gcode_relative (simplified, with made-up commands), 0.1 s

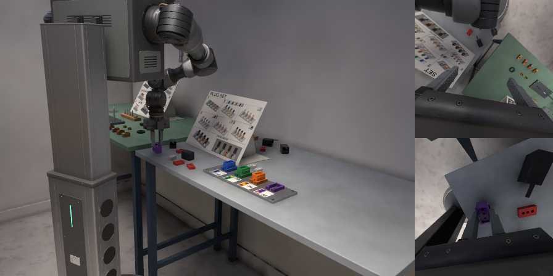R 355 24 49, 0 0 -100, 87 -50 0, 25. L 524 61 424, 0 0 -100, 0 100 0, 110. Base. Camera -931 -902 503, 86 44 -26, 46 -89 2

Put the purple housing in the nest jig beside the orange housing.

T1 G91 G1 X-5.1 Y-21.6 Z9.2 A0.1 B-0.1 C-2.2 S0.3
